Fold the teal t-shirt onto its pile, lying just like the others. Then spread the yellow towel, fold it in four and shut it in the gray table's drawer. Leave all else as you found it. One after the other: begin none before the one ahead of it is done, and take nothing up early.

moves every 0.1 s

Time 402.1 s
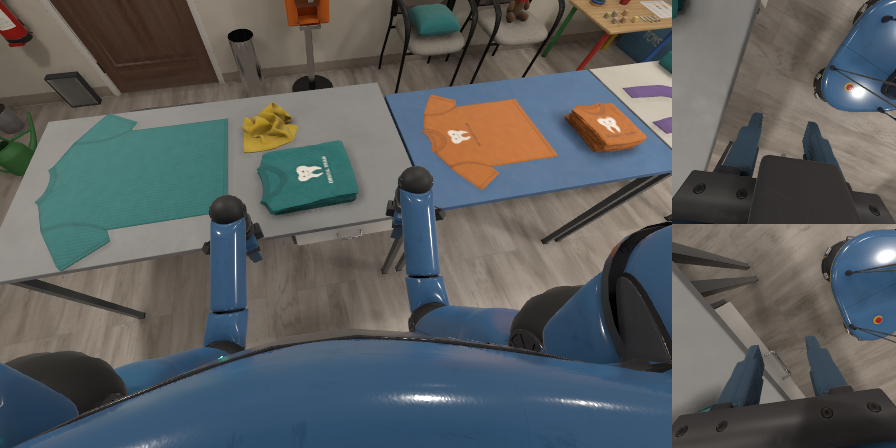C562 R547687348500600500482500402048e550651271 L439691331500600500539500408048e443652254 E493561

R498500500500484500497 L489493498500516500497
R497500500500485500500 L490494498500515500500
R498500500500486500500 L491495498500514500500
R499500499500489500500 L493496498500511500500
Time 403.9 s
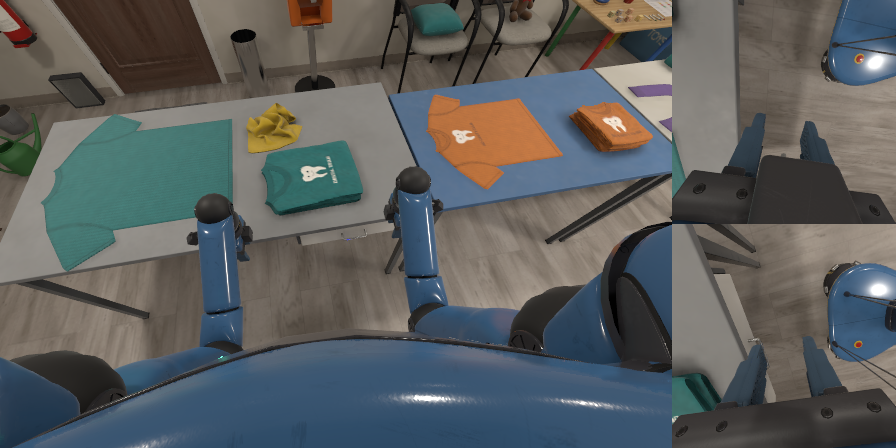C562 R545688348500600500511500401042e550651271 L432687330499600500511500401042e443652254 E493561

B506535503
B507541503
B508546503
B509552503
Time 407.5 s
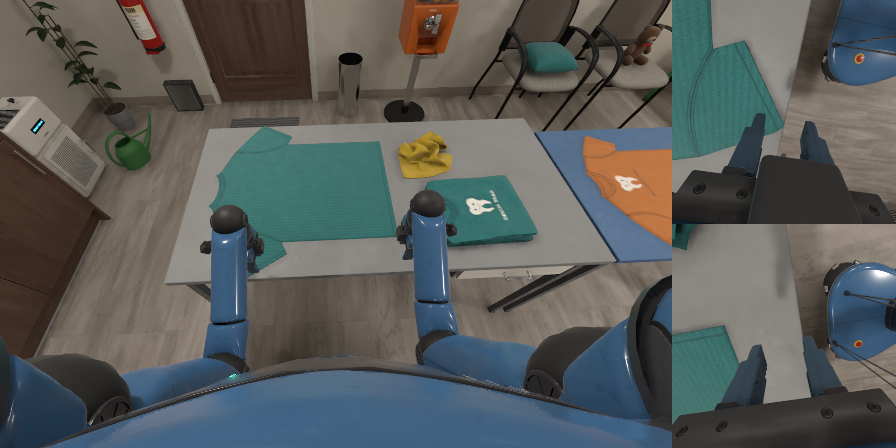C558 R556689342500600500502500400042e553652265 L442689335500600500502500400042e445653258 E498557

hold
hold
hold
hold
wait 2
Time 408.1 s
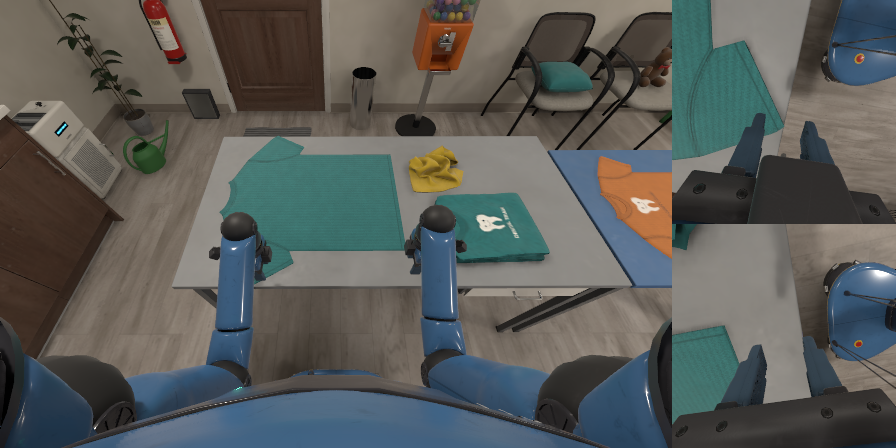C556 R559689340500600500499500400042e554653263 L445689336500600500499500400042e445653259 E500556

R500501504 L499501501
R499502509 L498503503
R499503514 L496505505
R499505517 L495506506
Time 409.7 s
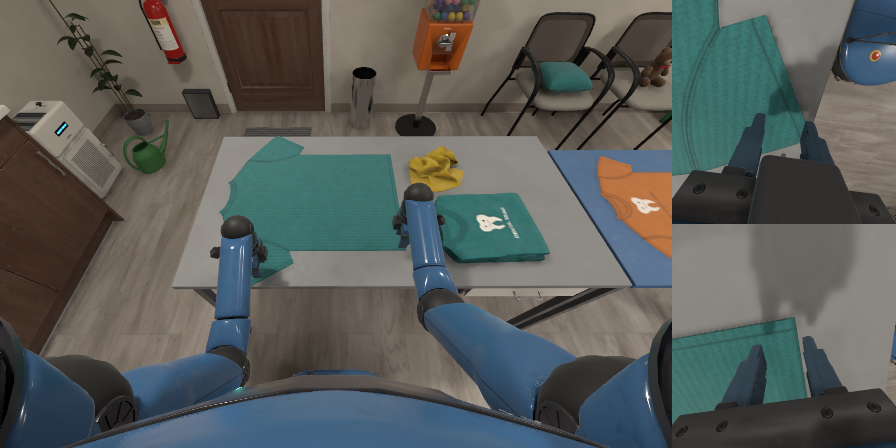C556 R557705371500600500500500400042e555642290 L438705345500600500500500400042e444652265 E500556

R500513508 L500510500
R500508506 L500507500
R500504502
hold
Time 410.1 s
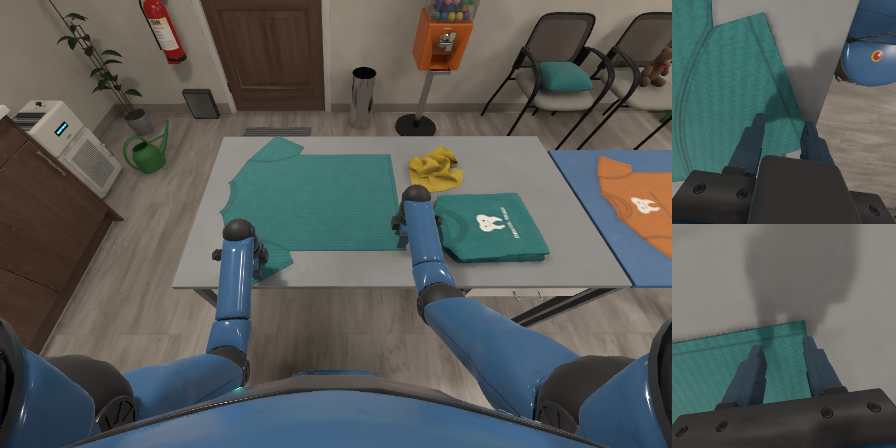C556 R557708372500600500500500400042e555641293 L438708345500600500500500400042e444652265 E500556

hold
hold
R500505501 L499506500
R500511501 L498511500
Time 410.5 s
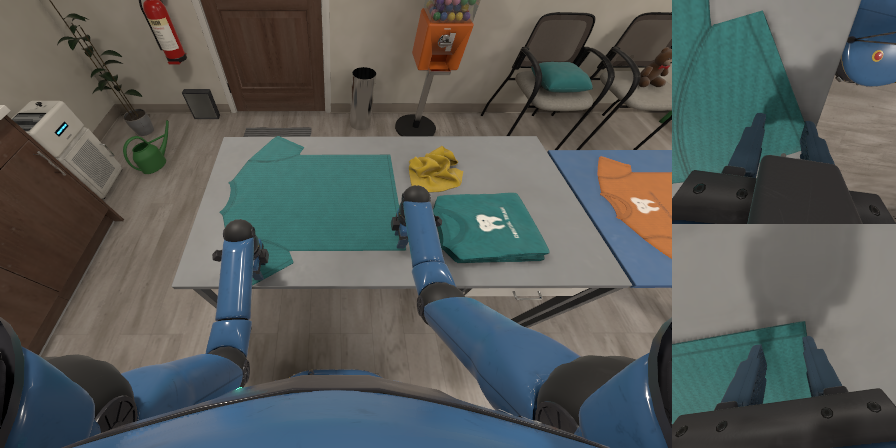C556 R557710373500600500500500400042e555641294 L438710345500600500500500400042e444652265 E500556

R499513501 L497513500
R499512500 L497512500
hold
R500501500 L500501500
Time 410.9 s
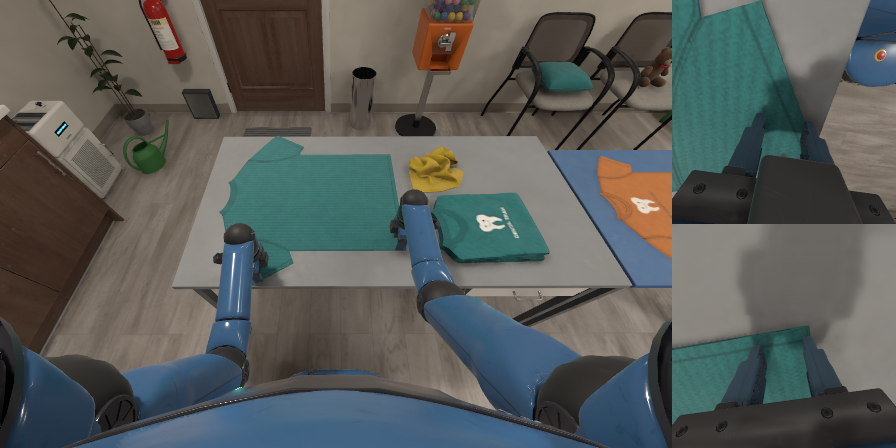C556 R557713373500600500500500400042e555640294 L437713345500600500500500400042e444652265 E500556

R500501499
hold
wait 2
R500502500 L500502500
R500504500 L500504500
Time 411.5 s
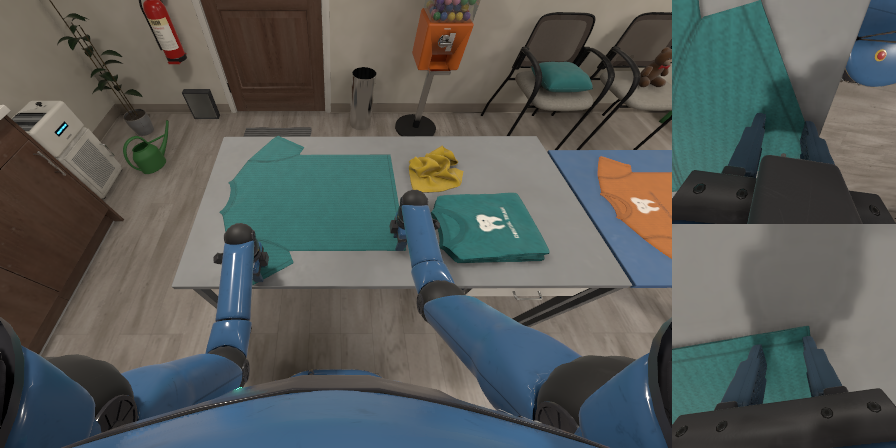C556 R557714373500600500500500400042e555640295 L437714345500600500500500400042e444652265 E500556

R500506500 L500506500
R500507500 L500508500
R500508500
hold
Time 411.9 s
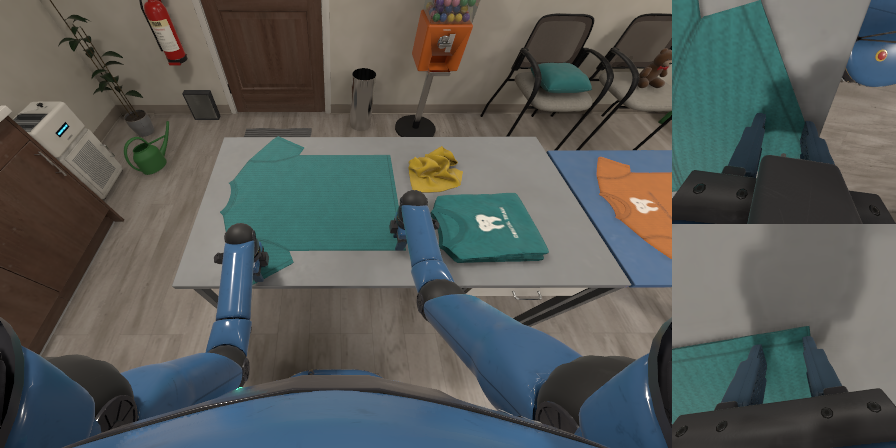C556 R557714374500600501500501400042e555640296 L437714346500600500500500400042e444652267 E500556

hold
hold
R500505500499500500496 L500505500500500500497
R500503500499500500491 L500503500500500500492
hold
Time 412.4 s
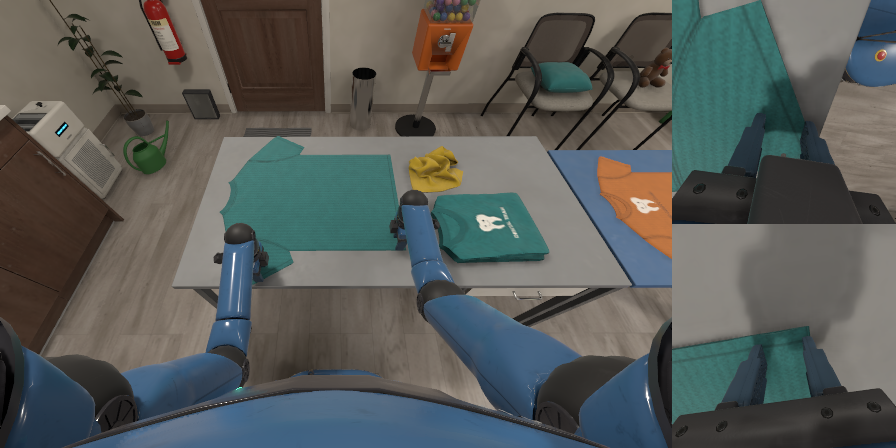C556 R557714374500600501500501400035e554640295 L437713345500600500500500400042e444652266 E500556

L500503500500500500492
R500503498
L500503500500500500497
R500503499
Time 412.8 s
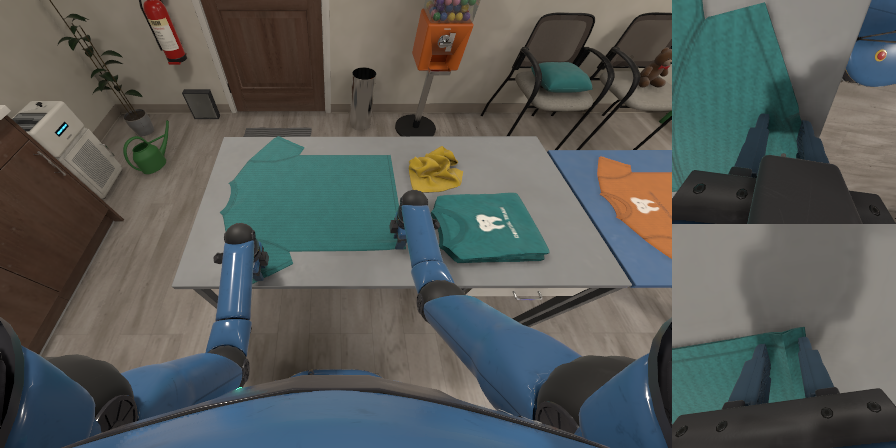C556 R557714374500600501500501400033e554640295 L437713345500600500500500400034e444652266 E500556

hold
L500503499500500500509
hold
hold
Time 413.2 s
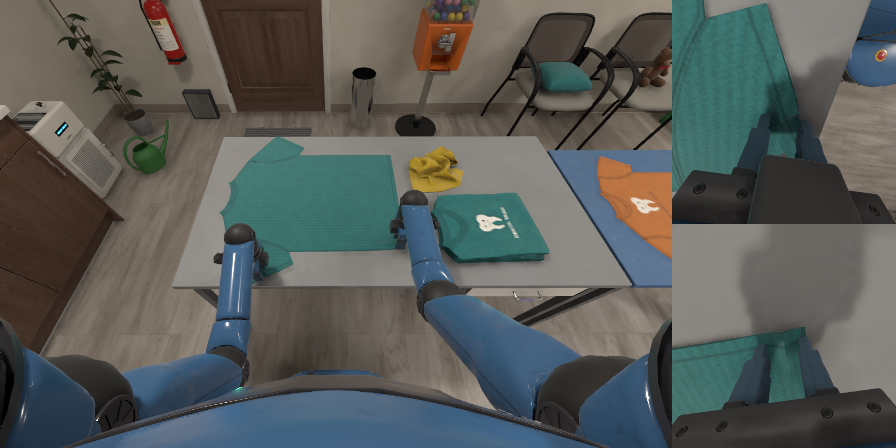C556 R557714374500600501500501400033e554640295 L437713345500600500500500400032e444652266 E500556

R500503499499500500496 L500503500500500500497
hold
hold
hold
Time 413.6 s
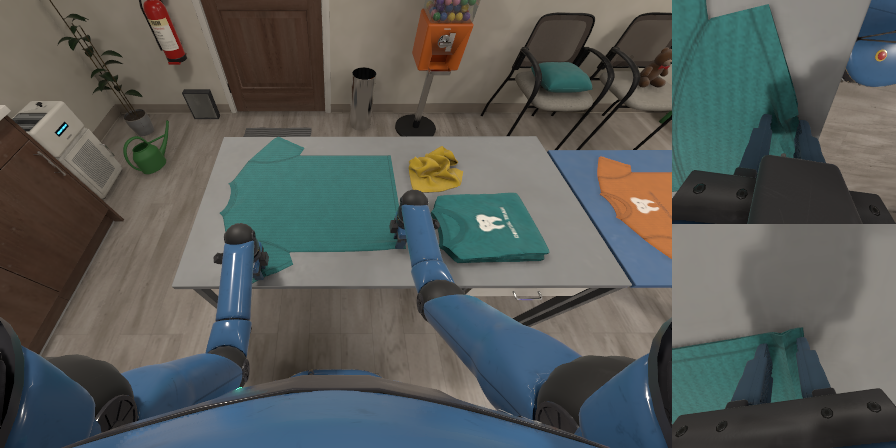C556 R557714374500600501500501400029e554640295 L437713345500600500500500400029e444652266 E500556

R500503499499500500497
hold
R500503499499500500497 L500503500500500500495
hold
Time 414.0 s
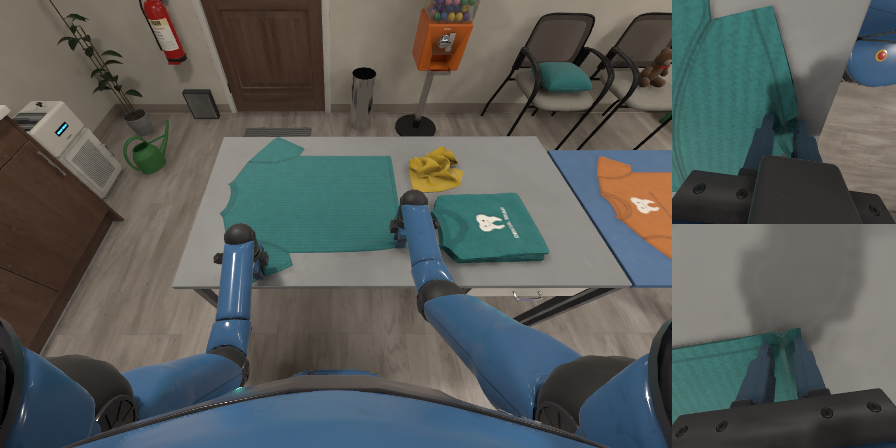C556 R557714374500600500500500400024e554640295 L437713345500600500500500400024e444652266 E500556

R500503499500500500495 L500503500500500500495
hold
hold
R500503499499500500495 L500503499500500500495
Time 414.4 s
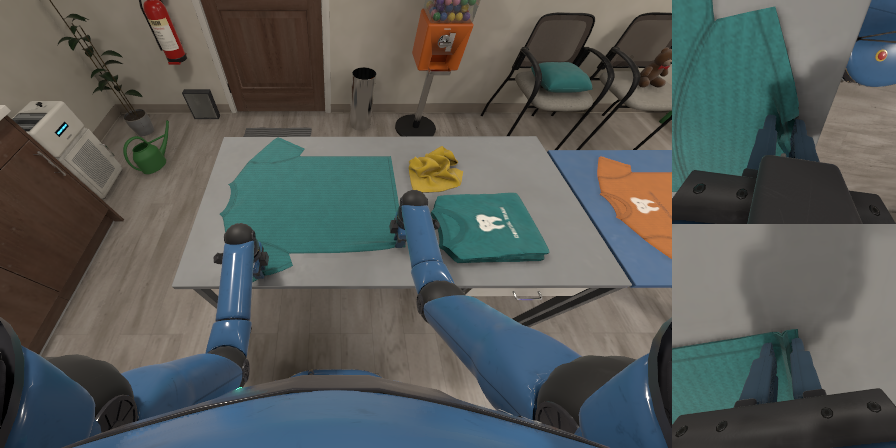C556 R557714374500600501500501400015e554640295 L437713345500600501500501400015e444652266 E500556

hold
L500503500
R500503499499500500495 L500503500499500500495
hold
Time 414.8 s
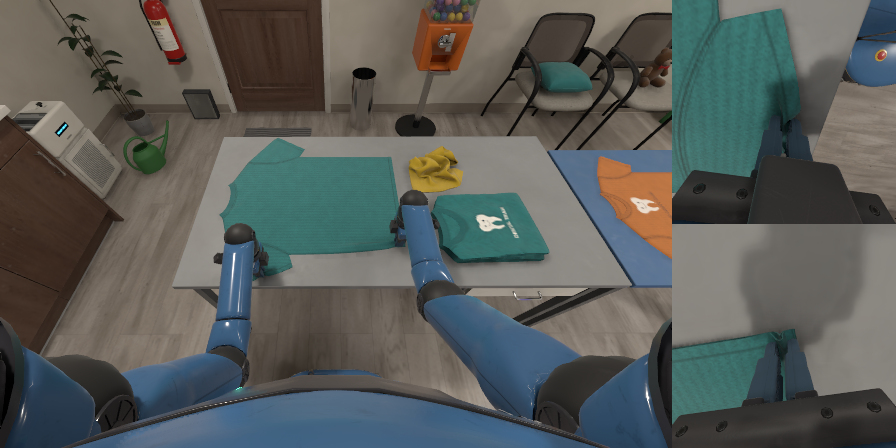C556 R557714373500600500500500400010e554640295 L437713345500600500500500400010e444652266 E500556

hold
R500503500499500500497 L500503500500500500497
hold
hold
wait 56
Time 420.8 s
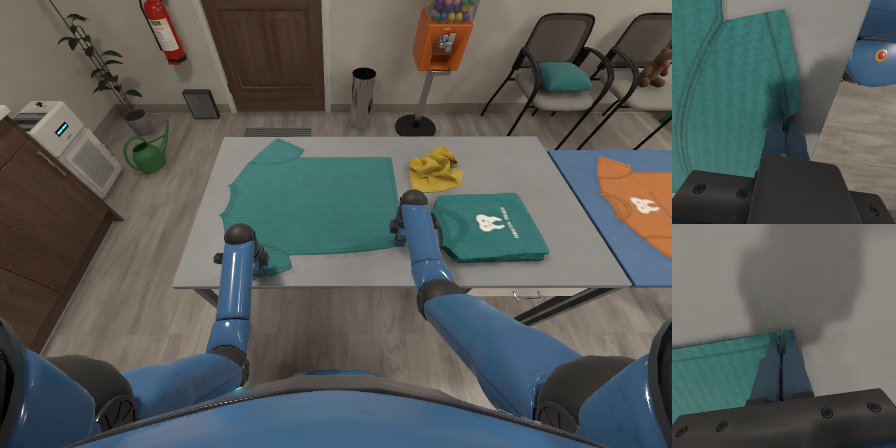C556 R557714374500600500500500400007e554640295 L437713345500600500500500400005e444652266 E500556

R500501499 L500501500
R500499499 L500499500
R500496500 L500497500
R500493501 L500493500
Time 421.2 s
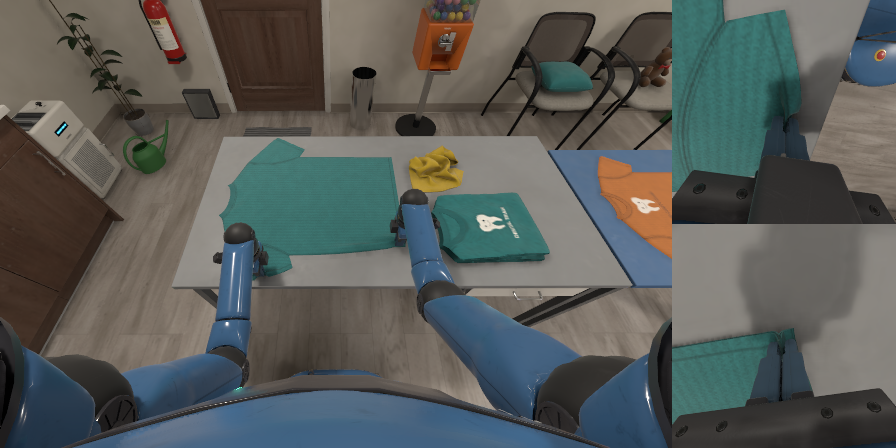C556 R557712373500600499500499400006e554640294 L437712345500600500500500400005e444652265 E500556

R500491500 L500490499
R500490499 L500490499
R500490499 L500491500
R500491500 L500492500
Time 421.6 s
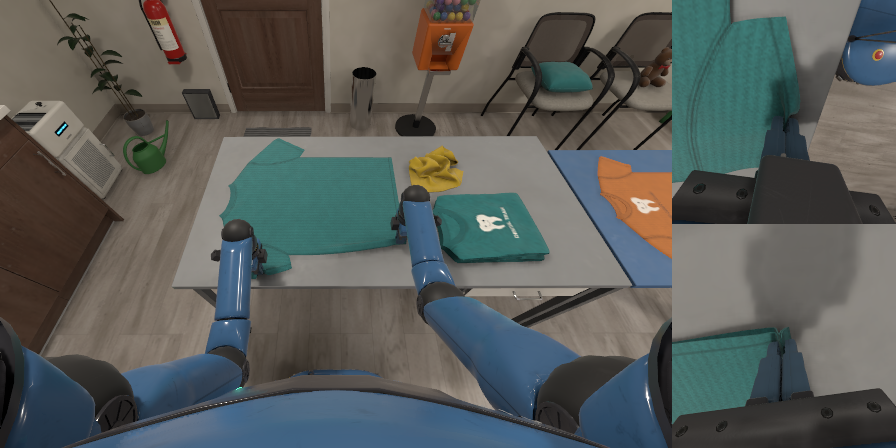C556 R557708373500600500500500400006e554640294 L437708345500600500500500400005e444652265 E500556

R500494501 L500493500
R500496500 L500495500
R500497500
hold
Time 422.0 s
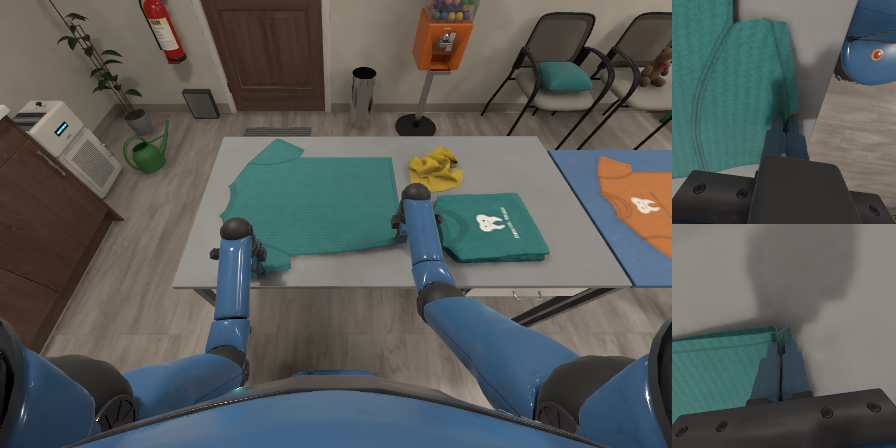C556 R557707373500600500500500400006e554640293 L437707345500600500500500400005e444652265 E500556

hold
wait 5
R500500497501500500500 L500500497
R500500494 L500500494501500500500
R500500490501500500500 L500499490
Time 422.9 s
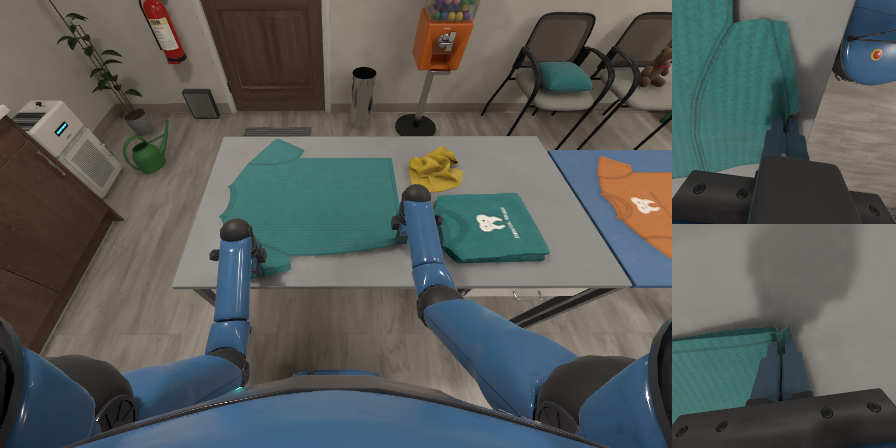C556 R557707372500600500500500400006e554641292 L437707344500600501500501400005e444653263 E500556

R501500487502500500500 L500499487501500500500
R501500485 L500500485502500500500
R500500484502500500500 L500500483502500500500
R500500483 L500500483502500500500
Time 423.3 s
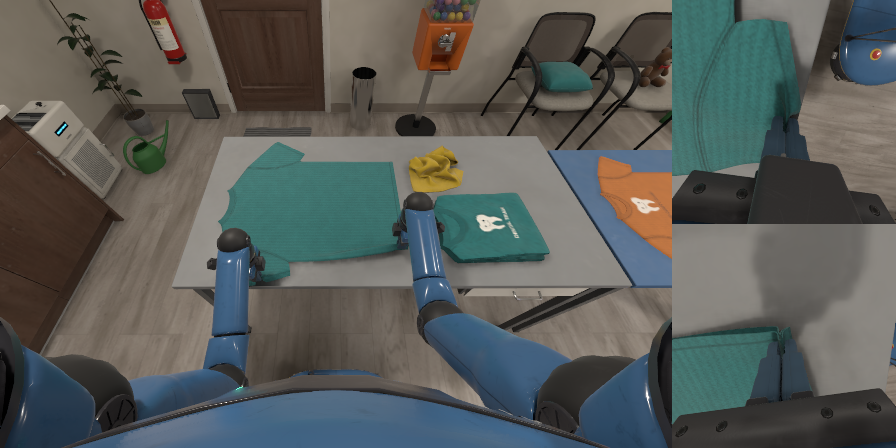C556 R557707366500600503500503400006e554646284 L437706337500600503500503400005e444654256 E500556

R500500483502500500500 L500500484502500500500
R500500484 L500500484502500500500
R500501484502500500500 L500500484502500500500
R500500484502500500500 L500500484
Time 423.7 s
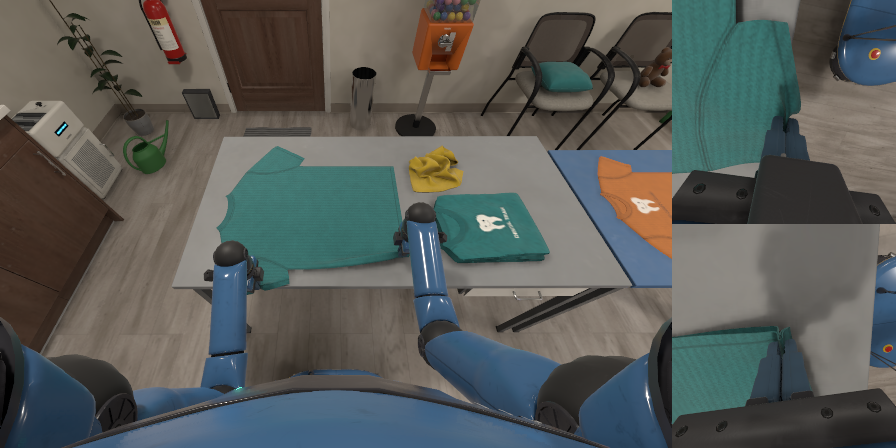C556 R557707358500600506500506400006e554649275 L437707330500600506500506400005e445654247 E500556

R500500484502500500500 L500500484502500500500
R500500484 L500500483
R500501483502500500500 L500500483502500500500
R501501483 L500500484502500500500
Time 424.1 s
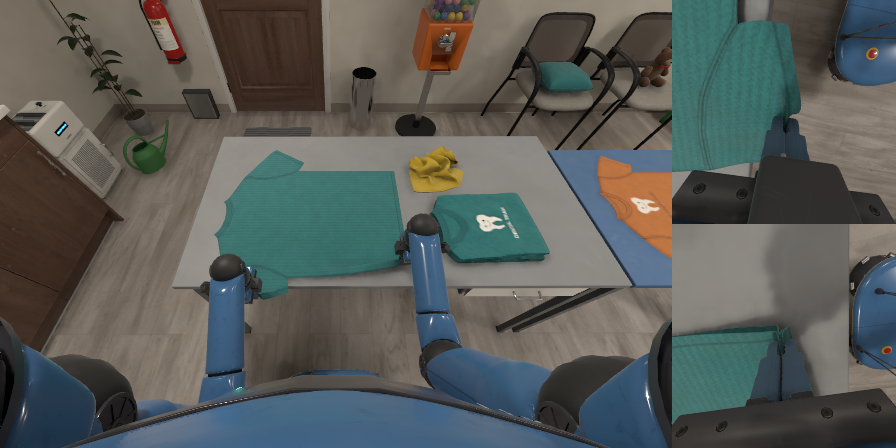C556 R557707351500600509500509400006e554652266 L437707323500600509500509400005e446654238 E500556

R501500484502500500500 L501500484502500500500
R500500484 L501500484
R500500484502500500500 L500500483502500500500
R500500484 L499500483
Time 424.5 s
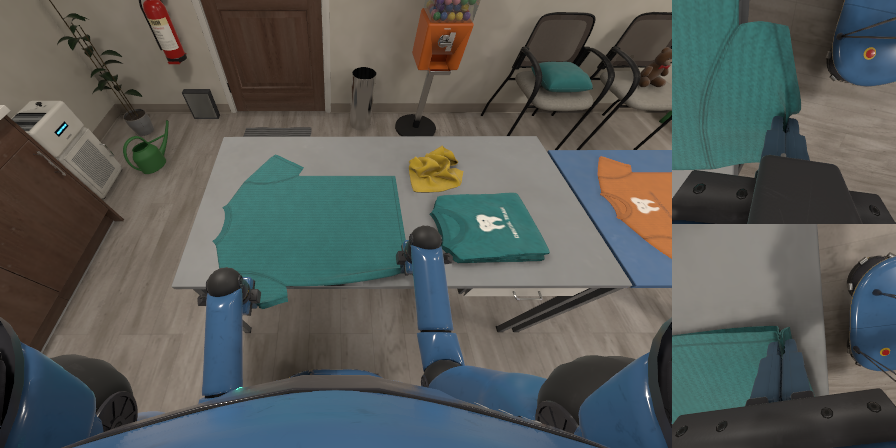C556 R557707344500599512500512401006e554654257 L437707316500599512500512401005e448653229 E500556

R500500483502500500495 L500499484502500501500
R500500484502500500500 L500499484502500501500
R500501484502500501500 L500500484502500500500
R500500485 L500500485
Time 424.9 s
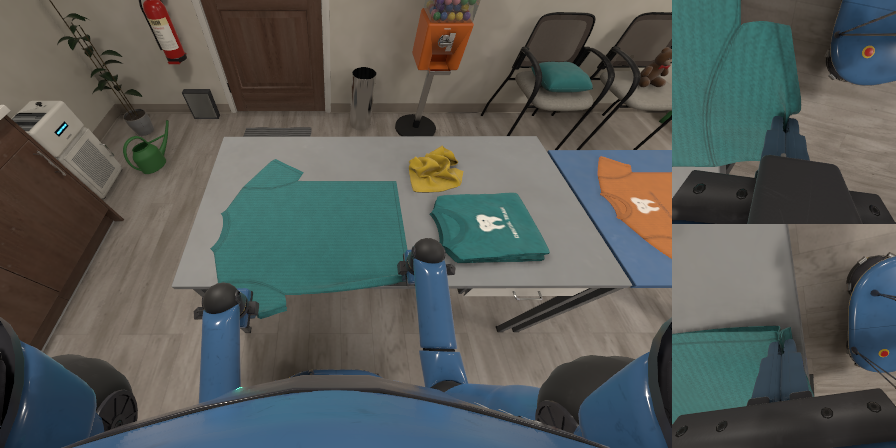C556 R557707337500599515500515401004e553654248 L437706309500599515500515401005e449651221 E500556

R500500487501500500500 L500500487501500500500
R500500490 L500500490502500500500
R500500493501500500500 L500500493
R500500496 L500500496
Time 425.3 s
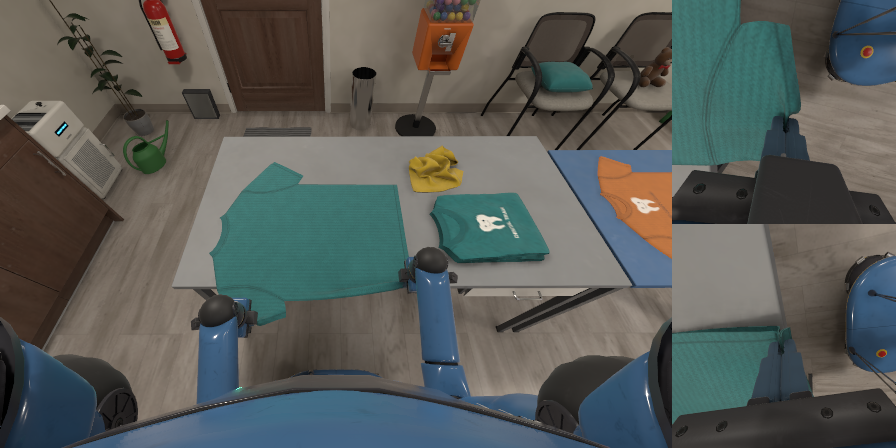C556 R557707332500599517500517401004e553654243 L437707304500598517500517402005e451649215 E500556

hold
hold
R500500501
hold
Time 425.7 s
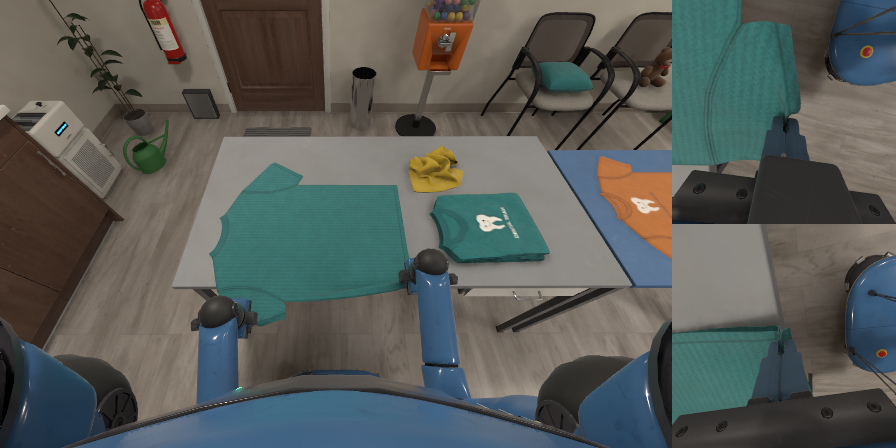C556 R557707332500599517500517401004e553654242 L437707304500598517500517402005e451649215 E500556

hold
hold
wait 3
R500498501 L500496502501500500500
R500497502 L500492504502500500500
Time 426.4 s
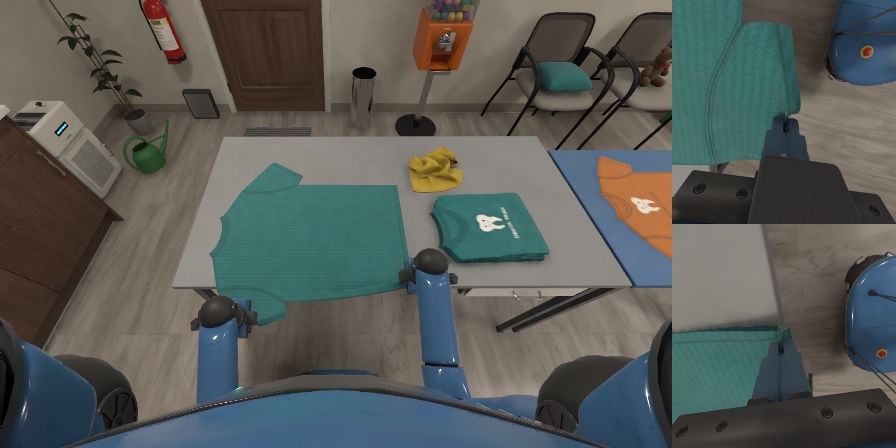C556 R557707332500599517500517401004e553654242 L437706304500598518500518402005e451649215 E500556

R500496502 L500488507503500500500
R500495503499500500500 L500485509503500500500
R500494504 L500482511504500500500
R500493505499500500500 L500480512505500500500
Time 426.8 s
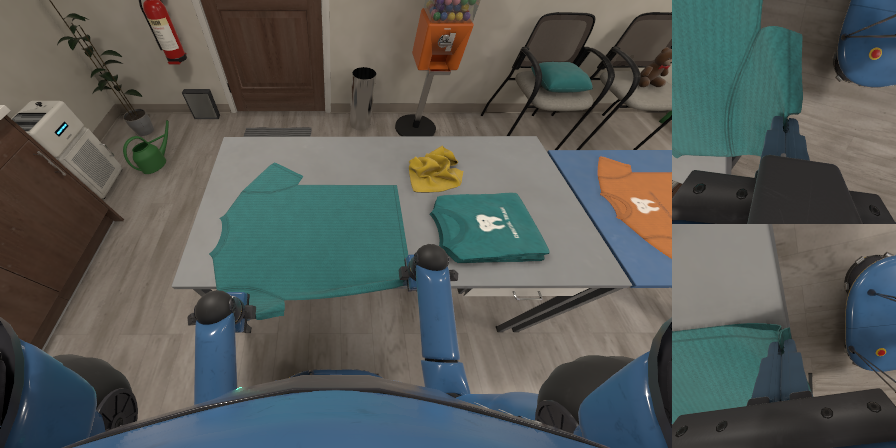C556 R557705333500599516500516401004e553654244 L437699308500597523500523403005e451649216 E500556

R500493505 L500479512505500500500
R500493505499500500500 L500480512504500500500
R500493505498500500500 L500481513504500500500
R500494505 L500482515504500500500
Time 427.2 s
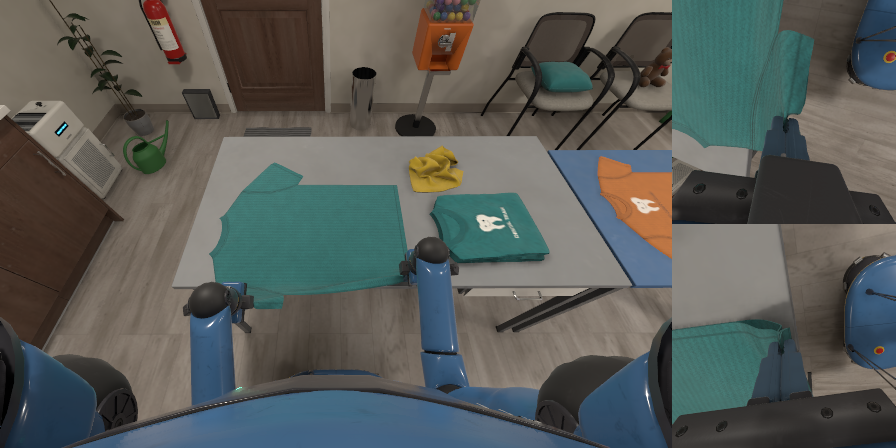C556 R557702336499599514500514401004e553654248 L437690314500595530500530405005e450650219 E500556

R500495506498500500500 L500484517
R501495507 L500485518501500500500
R501495508498500499500 L500486519501500500500
R500496507497500500500 L500487519501500500500
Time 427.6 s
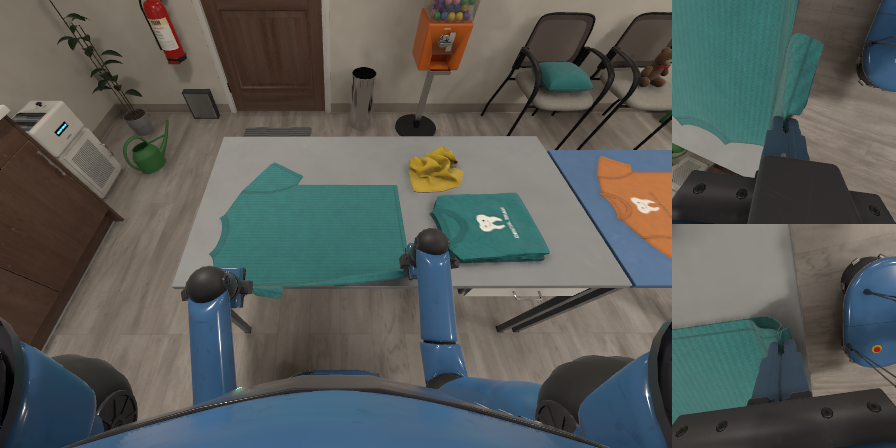C556 R557700338500599511500511401004e554654253 L437684321500595532500532405005e448652227 E500556

R500495507498500500500 L499487519501500500500
R500495507498500500500 L499486518501500500500
R500495508498500500500 L500487519
R500496507498500500500 L500490520
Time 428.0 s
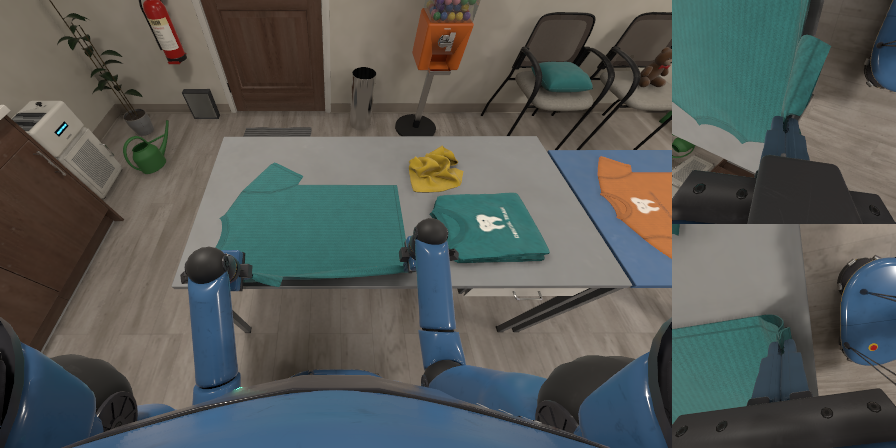C556 R557698342500600507500507400004e554653259 L437678330500594533500533406005e446654238 E500556

R500497508497500500500 L500494521499500500500
R501499508497500500500 L500497521498500500500
R501499508497500500500 L500498522498500500500
R500499508496500500500 L500498522498500500500
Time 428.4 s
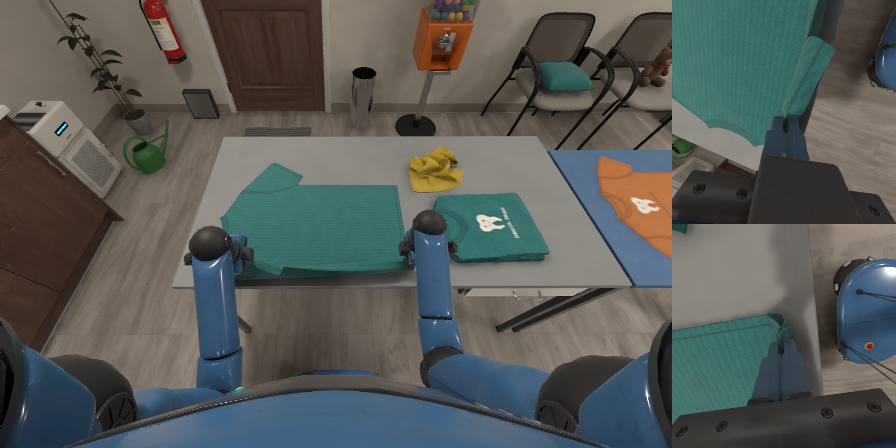C556 R557697345500600503500503400004e554652265 L437676340500595531500531405005e445654249 E500556

R500498509496500500500 L500498522497500500500
R500499508497500500500 L500498522497500500500
R500499508497500500500 L500499522497500500500
R500499508497500500500 L500501521497500500500
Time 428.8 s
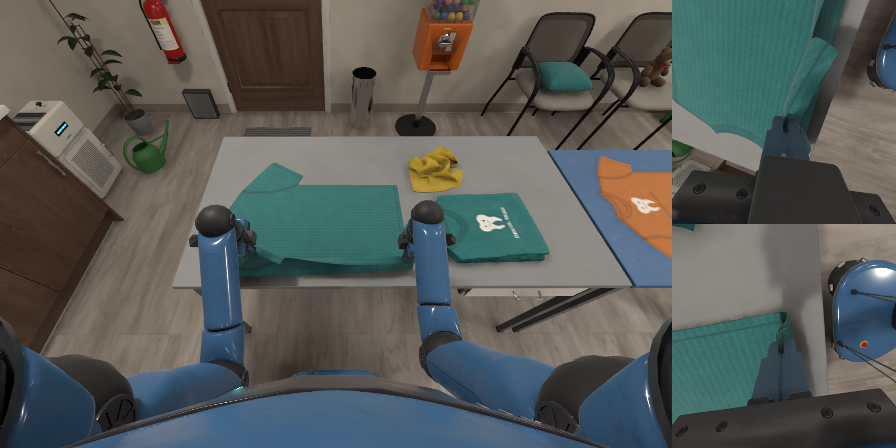C556 R557697349500600498500498400004e554650272 L437676350500596526500526404005e444653262 E500556

R500501507497500500500 L500504520497500500500
R500502507496500500500 L500507520496500500500
R500502507496500500500 L500508520495500500500
R500501507497500500500 L499508520496500500500
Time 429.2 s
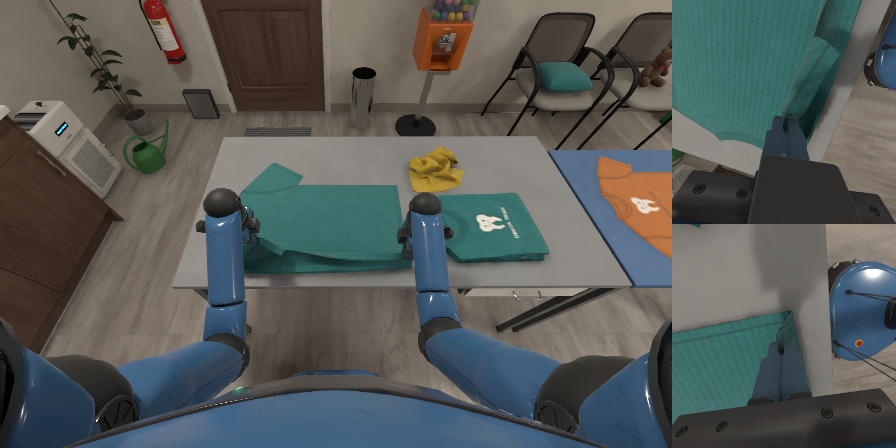C556 R557698353500600492500492400004e554648278 L437679359500598520500520402005e443650273 E500556

R500502507497500500500 L499508520496500500500
R500502507496500500500 L500508520496500500500
R500502507496500500500 L500508519496500500500
R500503506497500500500 L500510518496500500500
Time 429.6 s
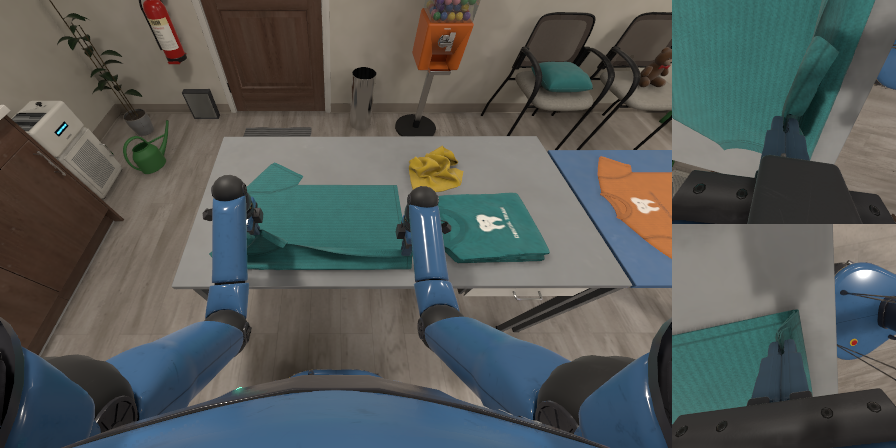C556 R557699356500599486500486401004e555646284 L437683368500599513500513401005e443646283 E500556

R500503506497500500500 L500511518496500500500
R501504506496500500500 L500512517496500500500
R501504507496500499500 L500513517496500500500
R500504506497500499500 L500513517496500500500
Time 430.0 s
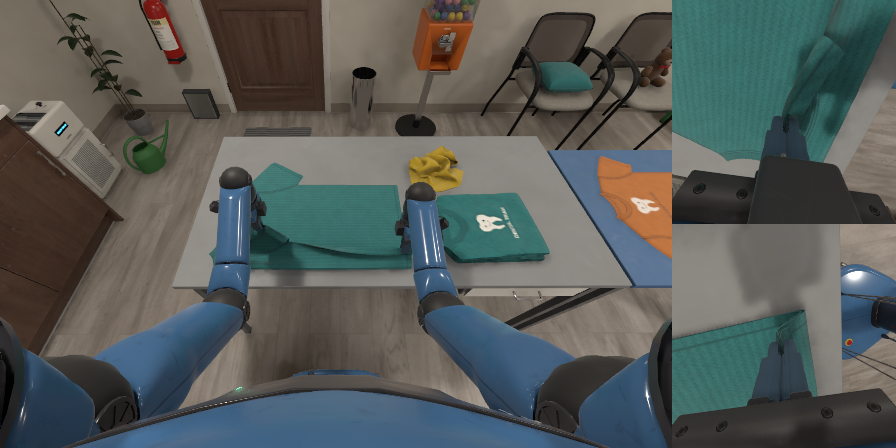C556 R557701359500598481500481402004e555643290 L437688376500600506500506400005e442641293 E500556

R499504505497500500500 L500512515496500500500
R500503505497500500500 L500510513497500500500
R501502503497500500500 L500508510498500500495
R500501502 L500505507498500500500
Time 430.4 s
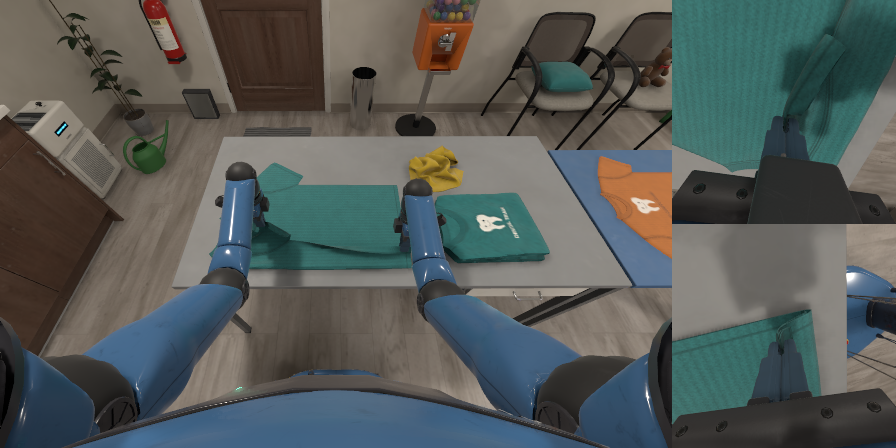C556 R557702361500597476500476403004e555640295 L437693382500600501500501400005e442636301 E500556

R500501501 L500502504
hold
hold
hold
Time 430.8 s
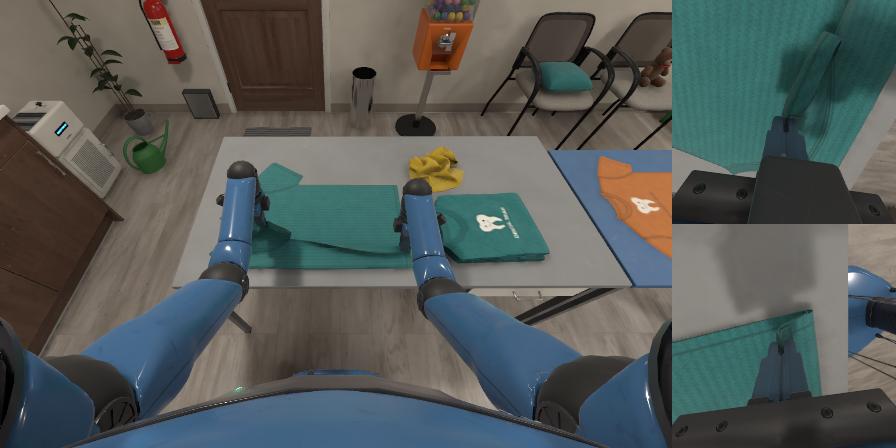C556 R557702361500597476500476403004e555639296 L437694383500600500500500400004e442634303 E500556

hold
hold
hold
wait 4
R500500500499500500500 L500501501
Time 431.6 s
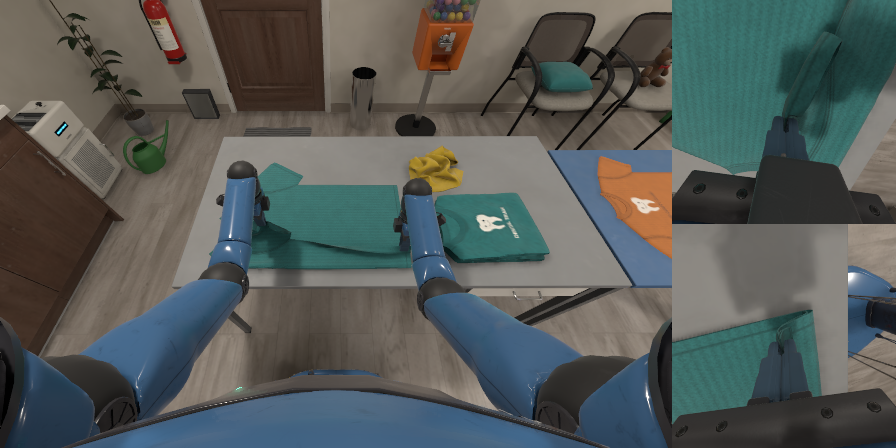C556 R557703361500597476500476403004e555639296 L437694383500600500500500400004e442634303 E500556

R500501501 L500503503
R500502502498500500500 L500505504501500500500
R500503503 L500507505
R500503503498500500500 L500508506501500500500
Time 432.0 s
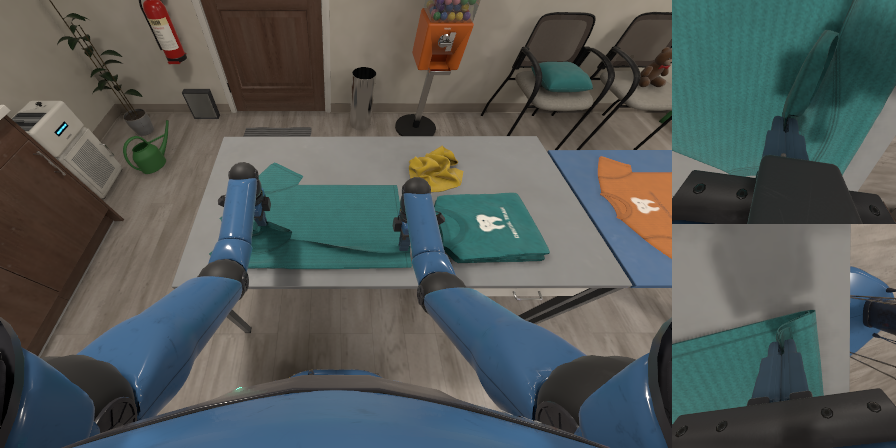C556 R557704362500596473500473404004e555637298 L437697385500600501500501400004e442633304 E500556

R500504503498500500500 L500508507502500500500
R500504503498500500500 L500509507
R500504503497500500500 L500509507501500500500
R500504503 L500509507501500500500
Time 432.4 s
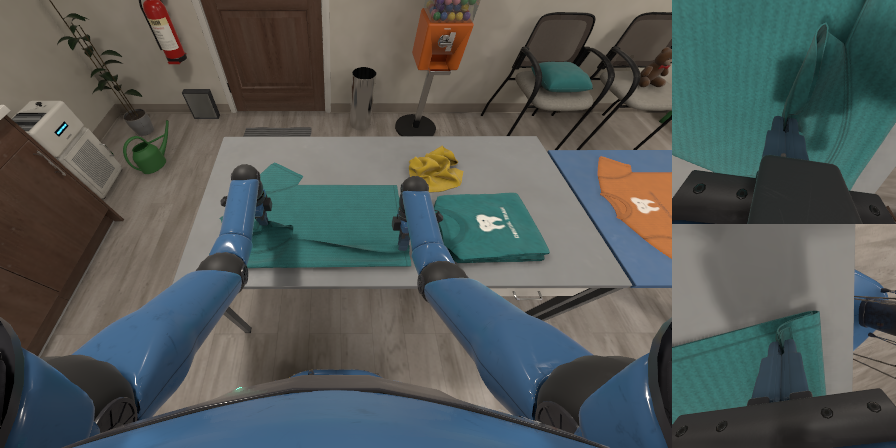C556 R557706364500595470500470405004e555634303 L437701388500600503500503400004e442631307 E500556

R500504504498500500500 L500510506502500500500
R500505503498500500500 L500509506
R500505502498500500500 L500509505502500500500
R500505501 L500509505
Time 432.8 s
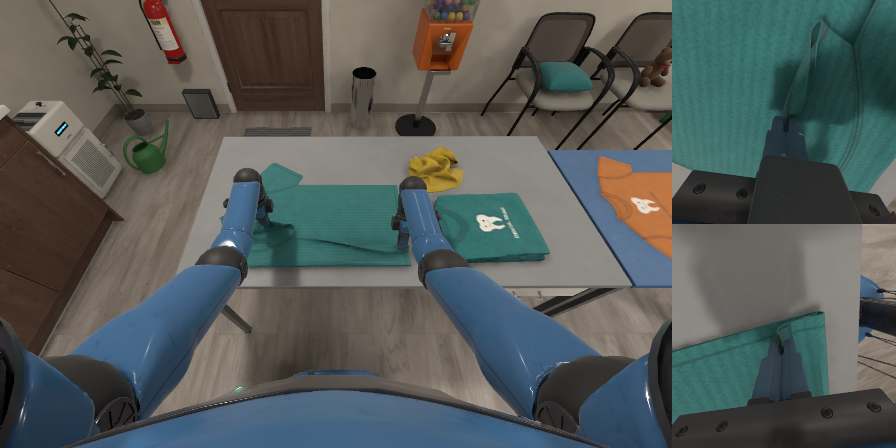C556 R557708365500594467500467406004e555630307 L437706390500600505500505400004e442629309 E500556

R500503502499500500500 L500508504502500500500
R500503501 L500506503
R500501502499500500500 L500505501
hold
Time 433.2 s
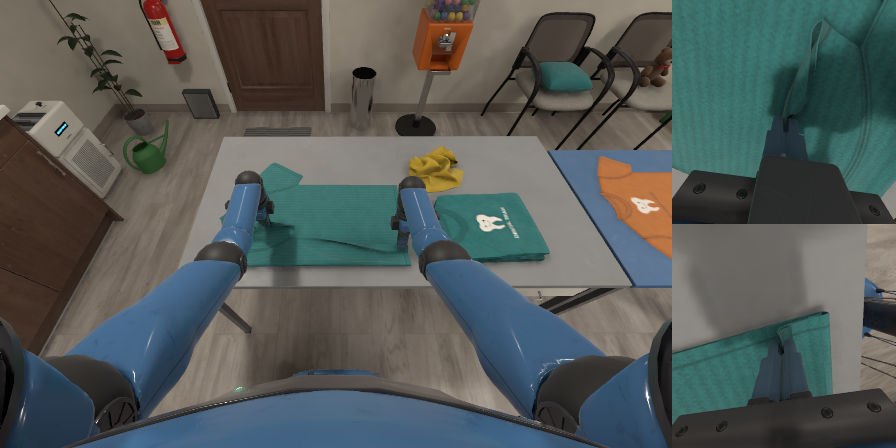C556 R557709366500594466500466406004e555626311 L437708392500600507500507400004e441627311 E500556

R500500500 L500500500
hold
hold
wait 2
R500499502501500500510 L500500502501500500510
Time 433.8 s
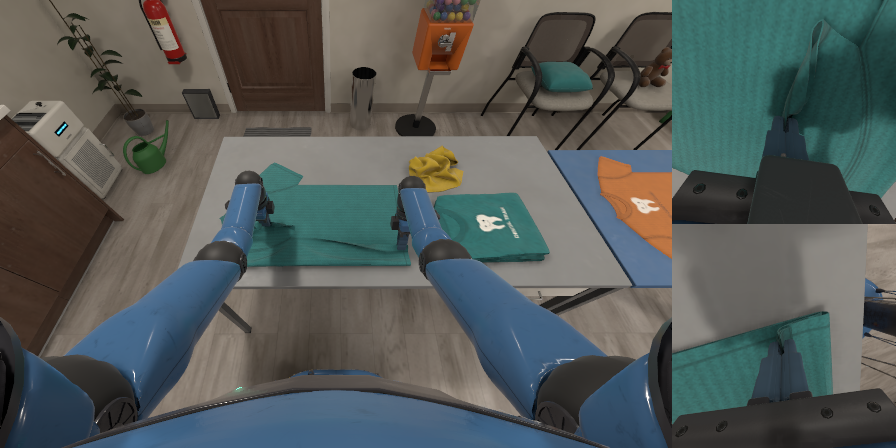C556 R557709366500594466500466406004e555626311 L437708392500600507500507400004e441627311 E500556

R500498505503500500520 L500499505503500500521
R500498507504500500500 L500498508505500500500
R500497509505500500529 L500498509505500500530
R500497512506500500500 L500499511506500500500
